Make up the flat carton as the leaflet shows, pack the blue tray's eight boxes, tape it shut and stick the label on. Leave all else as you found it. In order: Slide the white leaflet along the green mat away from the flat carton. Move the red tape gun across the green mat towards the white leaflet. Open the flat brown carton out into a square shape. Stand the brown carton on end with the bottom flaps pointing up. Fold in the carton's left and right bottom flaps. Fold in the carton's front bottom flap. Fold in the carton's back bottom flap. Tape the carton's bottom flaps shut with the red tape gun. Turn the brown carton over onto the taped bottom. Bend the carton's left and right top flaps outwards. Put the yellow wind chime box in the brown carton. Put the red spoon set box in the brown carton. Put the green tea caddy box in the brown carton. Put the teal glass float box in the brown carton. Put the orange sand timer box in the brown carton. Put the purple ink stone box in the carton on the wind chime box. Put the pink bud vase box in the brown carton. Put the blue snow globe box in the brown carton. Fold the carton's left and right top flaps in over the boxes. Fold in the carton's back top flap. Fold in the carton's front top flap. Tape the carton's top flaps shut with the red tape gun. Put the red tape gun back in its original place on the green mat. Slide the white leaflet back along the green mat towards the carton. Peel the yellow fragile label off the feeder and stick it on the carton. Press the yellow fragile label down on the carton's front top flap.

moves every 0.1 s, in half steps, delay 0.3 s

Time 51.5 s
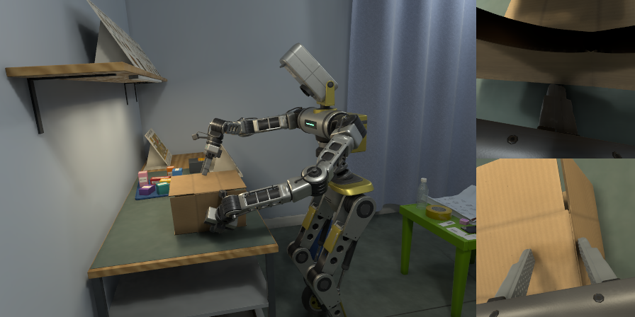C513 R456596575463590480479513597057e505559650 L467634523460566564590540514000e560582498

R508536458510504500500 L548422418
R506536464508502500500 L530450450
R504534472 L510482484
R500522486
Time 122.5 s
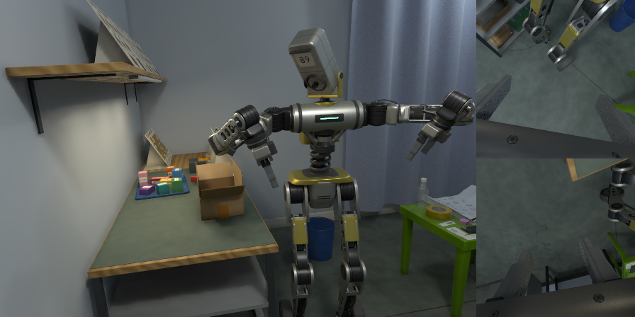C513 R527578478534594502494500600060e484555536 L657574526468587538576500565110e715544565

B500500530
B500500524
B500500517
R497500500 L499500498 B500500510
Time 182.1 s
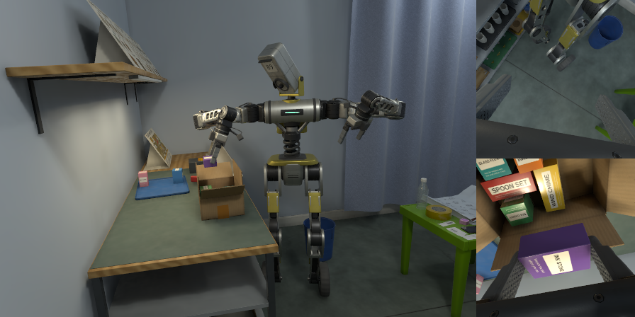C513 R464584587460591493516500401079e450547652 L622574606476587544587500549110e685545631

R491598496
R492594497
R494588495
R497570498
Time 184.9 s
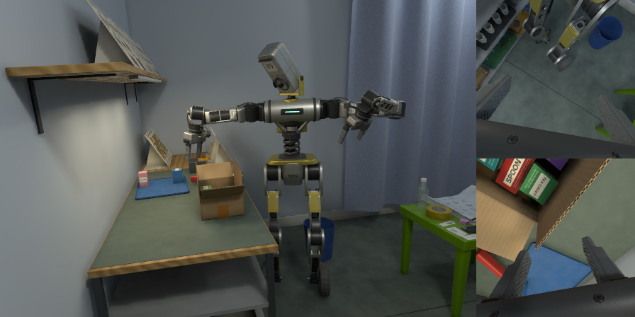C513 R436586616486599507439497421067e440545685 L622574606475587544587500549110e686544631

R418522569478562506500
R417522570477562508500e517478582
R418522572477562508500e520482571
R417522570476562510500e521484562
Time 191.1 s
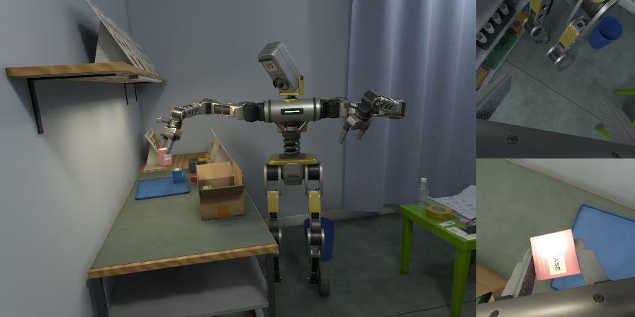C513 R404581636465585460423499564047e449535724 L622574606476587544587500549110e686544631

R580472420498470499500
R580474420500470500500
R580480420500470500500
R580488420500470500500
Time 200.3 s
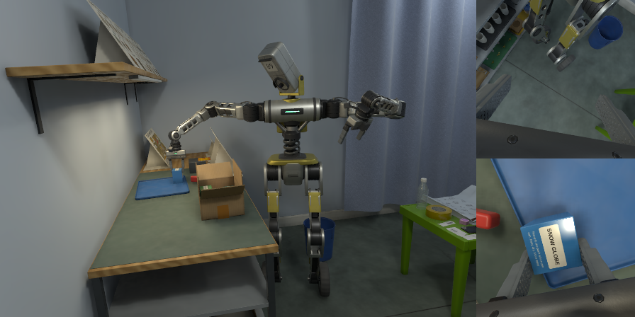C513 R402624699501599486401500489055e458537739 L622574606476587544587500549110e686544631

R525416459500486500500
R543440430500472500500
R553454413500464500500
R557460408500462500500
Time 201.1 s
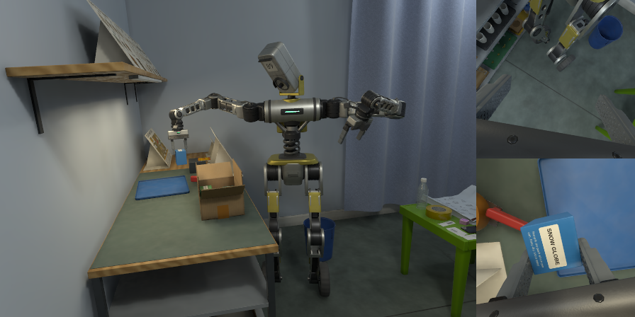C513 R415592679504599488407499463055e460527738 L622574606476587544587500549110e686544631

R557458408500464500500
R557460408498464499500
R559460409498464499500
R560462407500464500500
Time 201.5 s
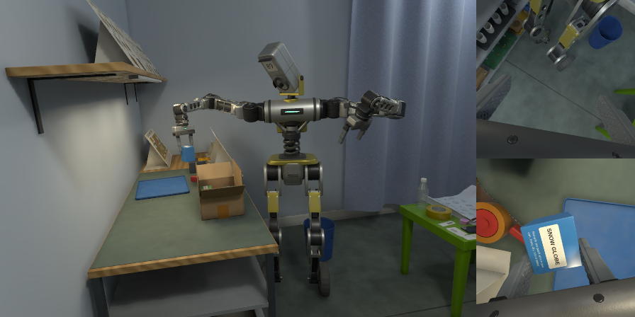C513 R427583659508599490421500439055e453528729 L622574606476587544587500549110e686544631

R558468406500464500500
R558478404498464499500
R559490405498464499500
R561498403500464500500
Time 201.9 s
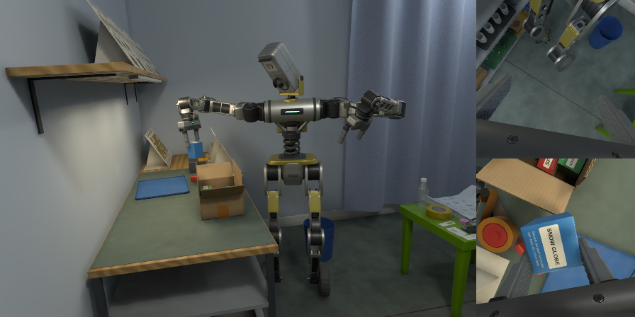C513 R440575640510599492440500420055e444534712 L622574606476587544587500549110e686544631

R562500401500464500500
R562502401500462500500e506538376
R562502401498462499500
R562500401498464499500e527510384
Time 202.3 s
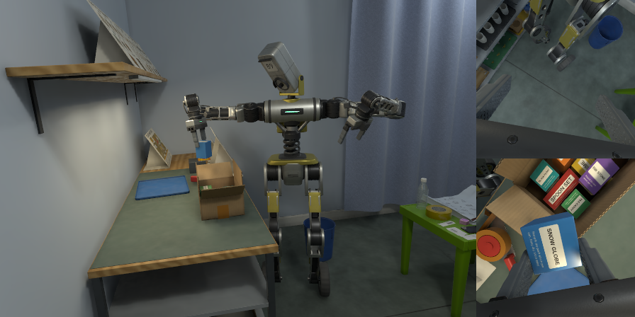C513 R453573620512599495463500407055e440545686 L622574606476587544587500549110e686544631

R562502401498464499500e532486395
R562500401499464502500e538472404
R561500403499464502500e548476404
R557502408498466499500e552474412
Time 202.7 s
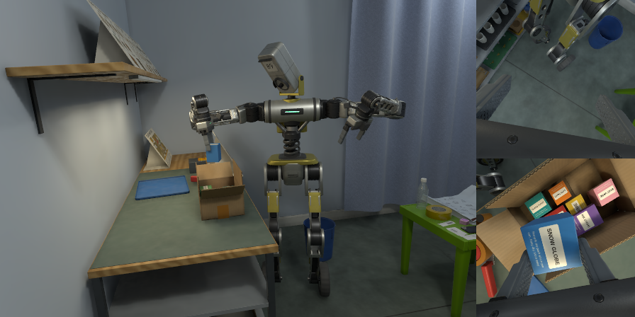C513 R466574599514599499490501401055e446547662 L622574606476587544587500549110e686544631

R535502441498478499500e536478447 Le503494502
hold
hold
R499498502
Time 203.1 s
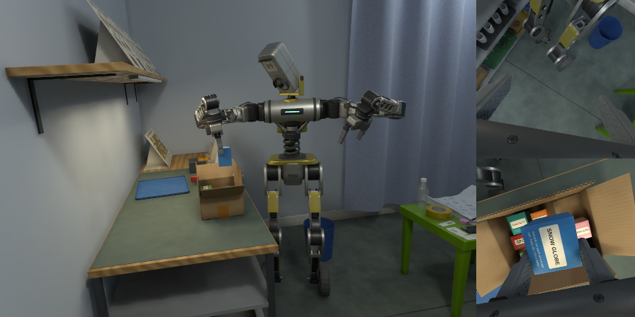C513 R479574579514599503515501401055e456541644 L622574606476587544587500549110e686543631

R501506498
R506542495
R510584493
R511606491
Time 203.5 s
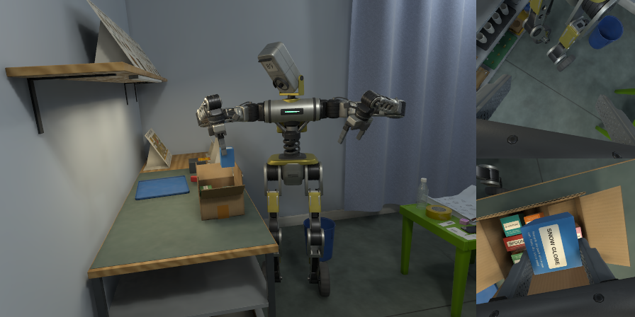C513 R479574579513599502516500401055e456542644 L622574606476587544587500549110e686544631

R511604491
R512598494
R508596496
R504590498e506530499
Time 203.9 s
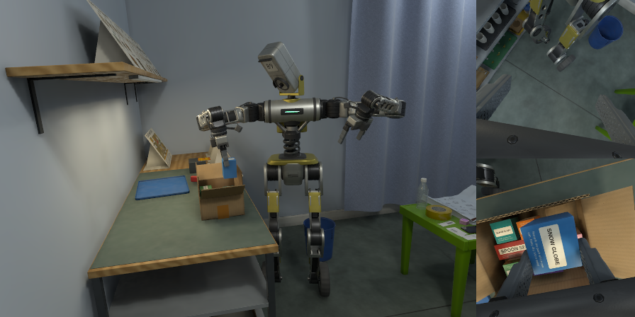C513 R481592577514599502516500401055e456550644 L622574606476587544587500549110e686544631

R500584500e504524501
R500570500
R500558500
R500542500
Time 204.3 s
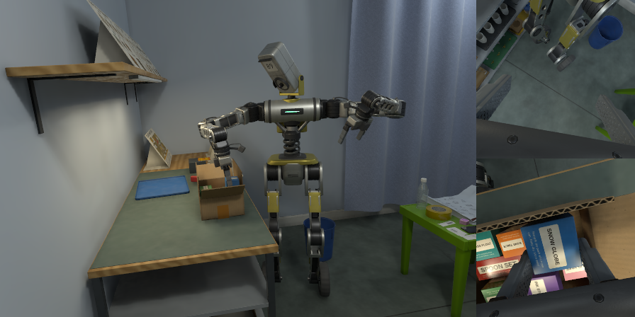C513 R483612576514599502516500401055e457557645 L622574606476587544587500549110e686544631

R500532500500500500510
R500518500500498500506
R500504500
hold
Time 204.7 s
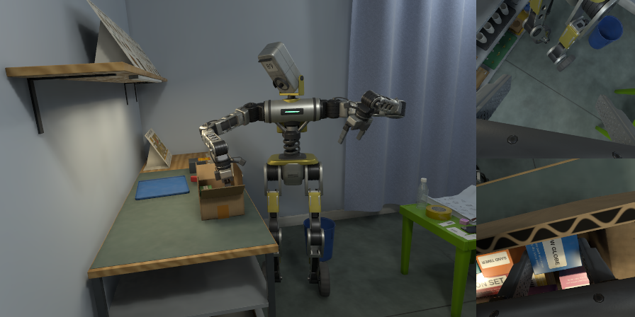C513 R483624576514599502516500401055e458561645 L622574606476587544587500549110e686544631

R500492500
R500462500
R499426502
R495406504
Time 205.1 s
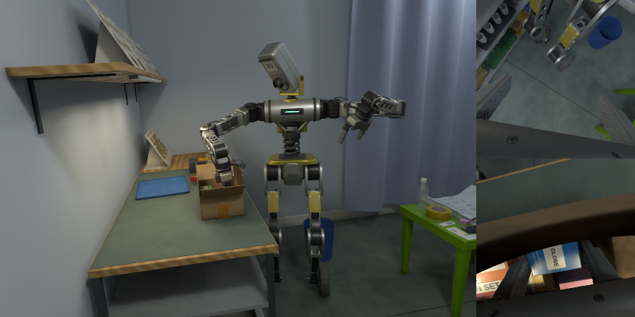C513 R483625576514599502517500401061e458561644 L622574606476587544587500549110e686544631

R491406506
R488408506
R489408509
R489408509e492458504
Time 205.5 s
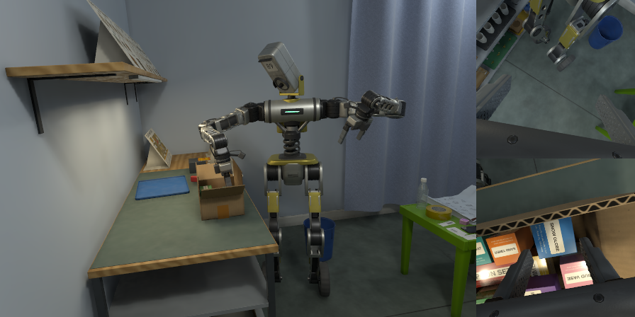C513 R482609576513599502517500401061e456555645 L622574606476587544587500549110e686544631

R490414507
R492446504
R497482500
hold
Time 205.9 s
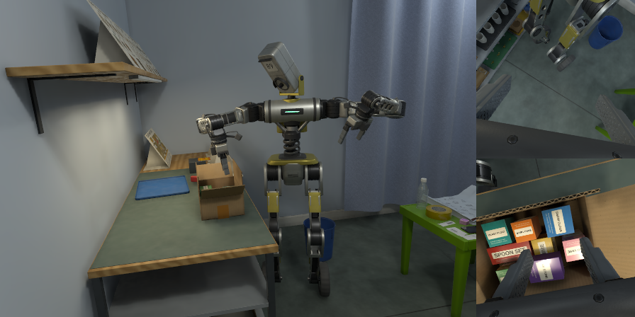C513 R480590578513599502517499401061e454547646 L622574606476587544587500549110e686543631

hold
R500500500
hold
R497482508512518501497 L487498488498482496500
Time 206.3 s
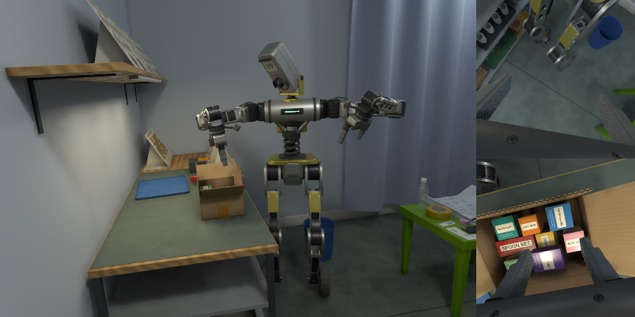C513 R479585578514599502517500401061e455546646 L622574606476587544587500549110e686544631

R496452519534546505500e521460471 L465498467495448489500e499498494
R497434525545560506500e530436462 L451496455492432487500e490500483
R495438524542554506500e531438468 L456496458494438488500e490498483
R496450522536546504500e527440480 L463498466495448489500e489494487
R497456518533544502500e530430482 L467498466495450489500
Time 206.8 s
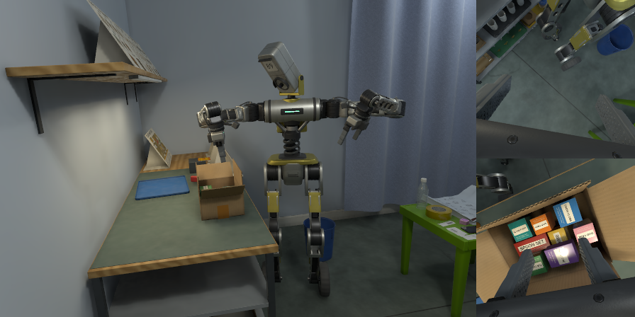C513 R478577582514597518490519402058e458539641 L616574601470589533568497573110e684543630

R496462512530550500497e532432484 L465498463495444489500
R494470508530556497500e533446485 L462498460494440488500
R492480501524564490500e521468491 L457496457492434487500
R491492491515576483500e492494511 L454494451492426484500
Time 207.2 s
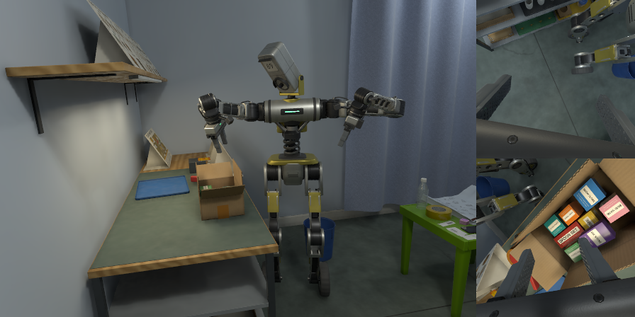C513 R477567585522591536457542420058e465525637 L608573593467593517535495594110e682542626

R492504484508586479500e459520532 L450496449496420485500
R490512480506590475500e441532551 L450494449503416485500
R488516476506590475500e436536565 L451494452511416485500
R484514474505590476500e435536576 L451494452514416488500
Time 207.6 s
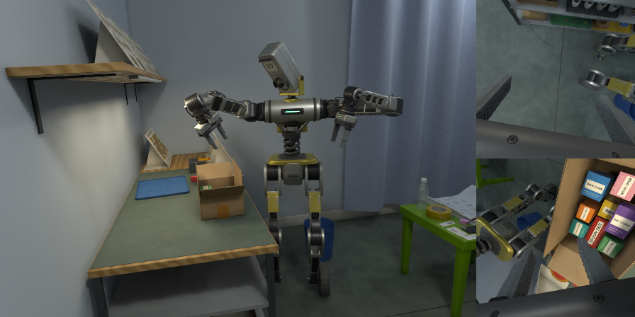C513 R476565584549582528429557458055e464523639 L599572583474597497483499598110e674538618

R485510479504574481500e448530568 L450496454514416488500
R491504489503540490500 L451496455512416487500
L451494455512416487500
L451494455514416488500
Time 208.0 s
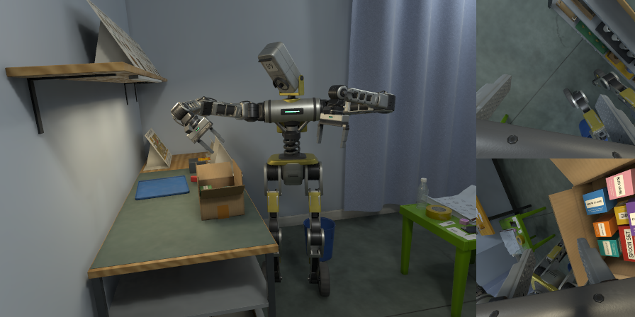C513 R473568579569572493428570506055e451530653 L588571572488599494429495570110e658533608

L460496466510430490500
L480498483505464494500
L496498495501490498500
hold
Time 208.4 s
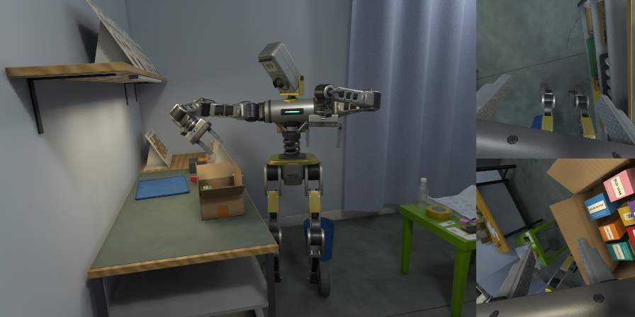C513 R473568578570571490430570511055e450530655 L579570564499600500402499519110e639529602

hold
B500500504
B500500516
B500500533
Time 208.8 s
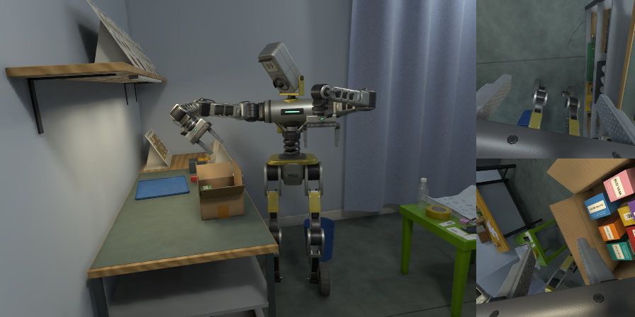C513 R473568578570571490430570510055e450530655 L578570563500600500401500514110e637529602

R504500498 L503502500 B500500549
L503502500 B500500560
R504500498 L503500500 B500500565
B500500564
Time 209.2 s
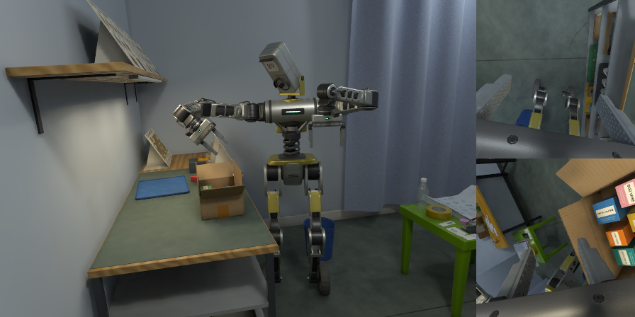C513 R483568570570571496429570504055e454530644 L589570564500600500400500506110e645529608

B500500556
B500500543
R496500501 B500500526
L497500500 B501500510
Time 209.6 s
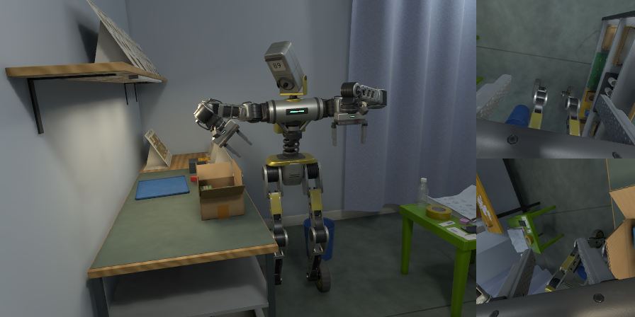C513 R508568556570571509429570491055e465530623 L614570570500600500401500487110e660529623

R494500502 B507500500
L497500500 B517500498
B527500499
B537500500
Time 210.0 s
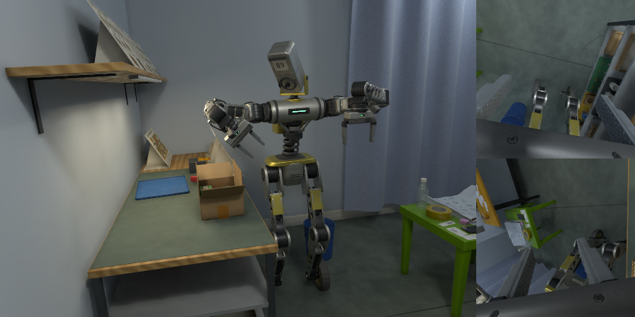C513 R514568553569571512430570488055e469530618 L619570571500600500401500483110e663529626

L500502497 B545500500
B553500500
B559500500
B564500500
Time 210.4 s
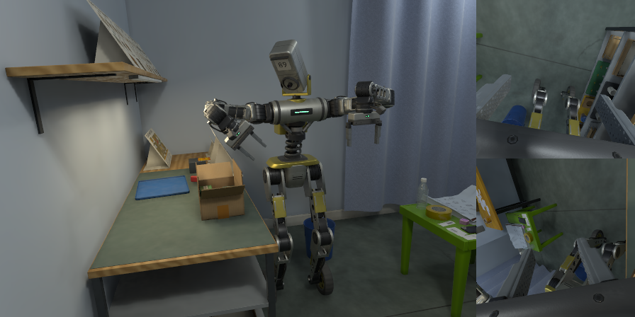C513 R516568539569571512430570488055e471530604 L621570557500600500401500483110e666529612

B567500499
B569500499
B570500500
B569500500
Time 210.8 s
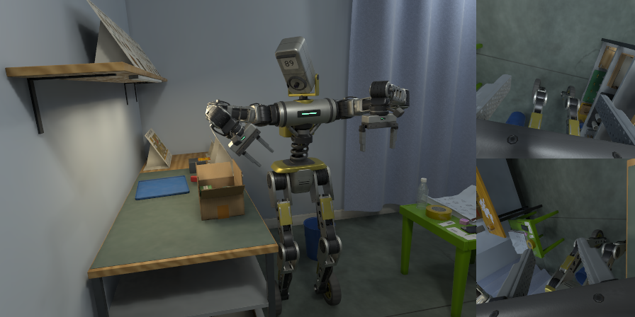C513 R521568512569571512430570488055e475530578 L626570530500600500401500483110e670529585

B567500500
B563500499
B558500499
B552500499
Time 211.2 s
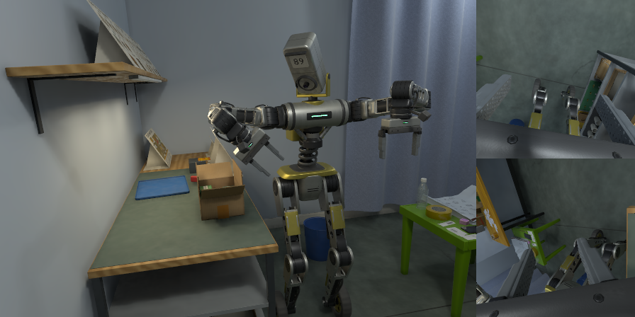C513 R525568487569571512430570488055e479530556 L630570504500600500401500483110e674529563

B545500500
B537500500
B527500500
B517500500
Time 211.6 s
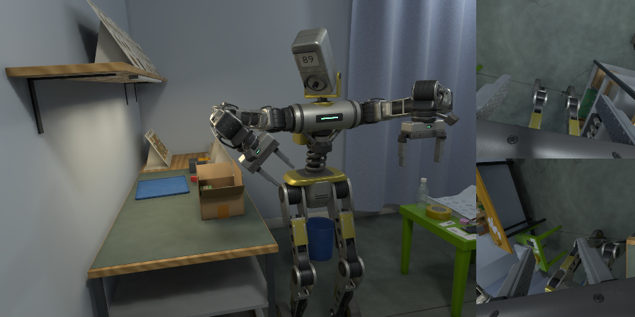C513 R529568461569571512430570488055e484530526 L634570478500600500401500483110e679529533

B507500500
B501500497
B499500491
B500500484
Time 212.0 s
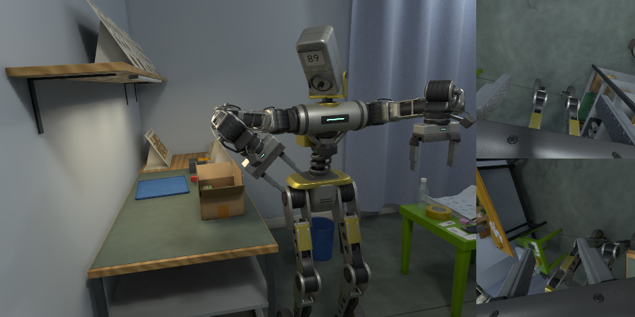C513 R530568452569571512430570488055e485530518 L636570470500600500401500483110e680529525

B500500477
B499500471
L498500501 B499500464
R498498501 B499500457
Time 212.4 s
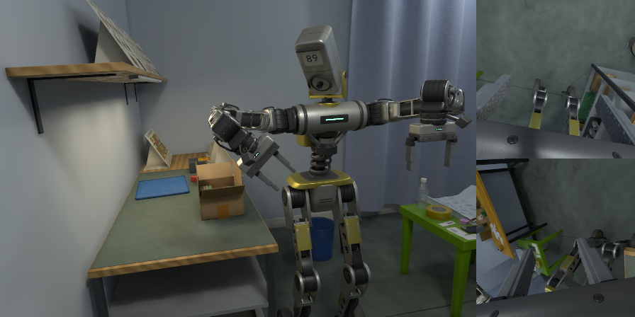C513 R524568456570571509429570491055e482530523 L630570468500600500401500488110e677529522

R497500500 L497500500 B499500451
B499500446
B498500441
B498500436
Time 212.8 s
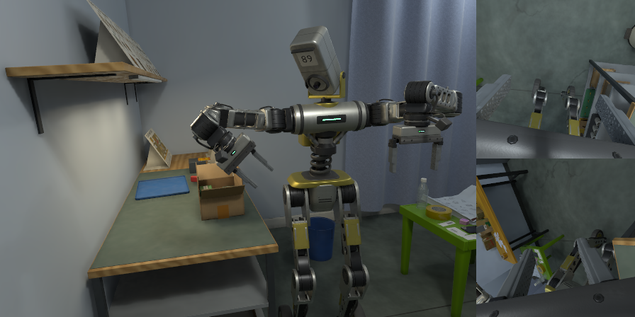C513 R508568465570571500429570500055e474530537 L614570465500600500400500500110e667529512

R499500502 B498500431
L498500499 B498500427
B497500423
B497500420
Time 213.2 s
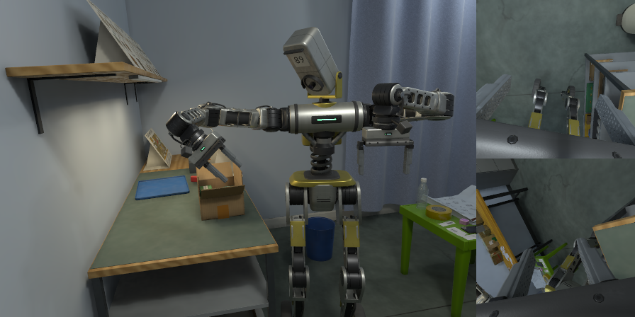C513 R485568483569571487430570513055e466531560 L590570463500600500402500519110e651529499

B497501418
B497501416
B497500415
B498500414
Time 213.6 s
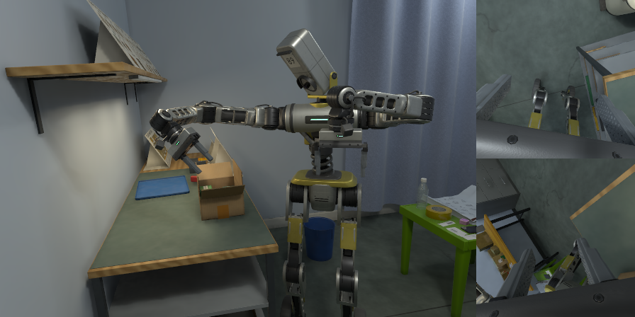C513 R462568512564571471435570529055e461531591 L559570468500600500409500541110e627529489

B498500414
R500500500 L500500500 B497500414
B497500415
B497500416
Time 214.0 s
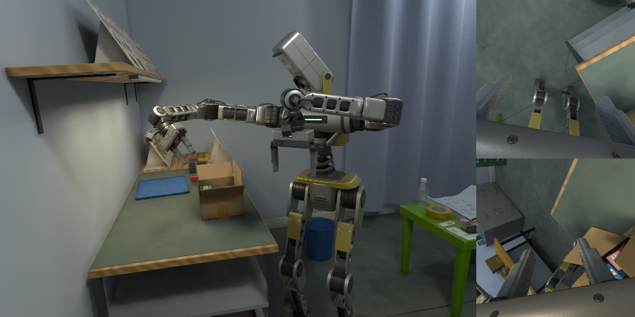C513 R446568547555571456445570545055e465531624 L528570480500600500422500563110e599529484

B498501418
B498501421
B498500424
B497500428
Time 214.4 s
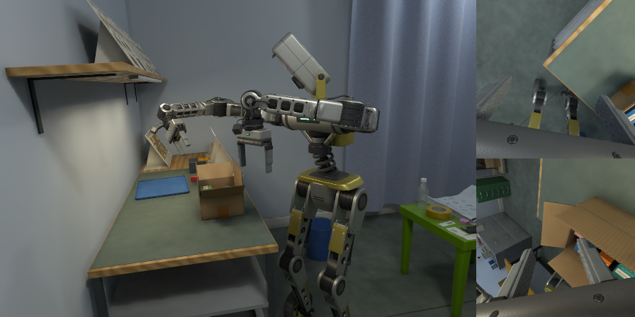C513 R439568586542571444457570557055e477531655 L502570500500600500440500580110e571529486

B498500432
B498500436
R501500497 B498500441
B498500447
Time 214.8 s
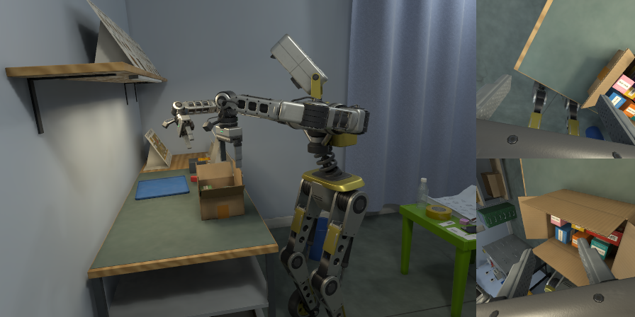C513 R441568619529571436471570565055e493531679 L484570522500600500459500591110e549529493

L502500499 B499500452
R499500498 B499500458
B499500465
R499500498 B499500472
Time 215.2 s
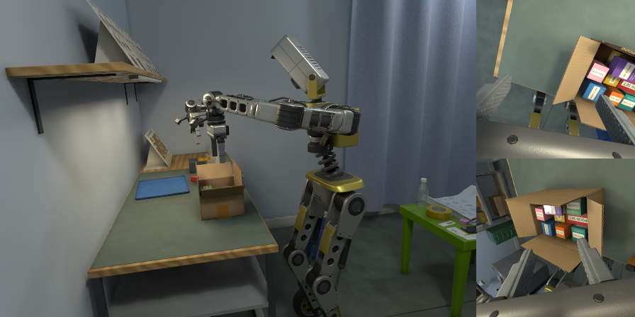C513 R447568643518571432482570569055e508531694 L474570540500600500474500597110e533529501

B499500478
R500500497 L500500497 B499500485
R500500497 B500500492
hold
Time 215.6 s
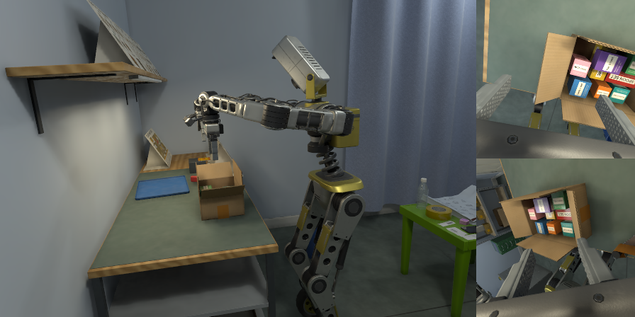C513 R452568656512571431488570570055e517531701 L470570551500600500483500598110e525529507

hold
hold
R500500500
hold
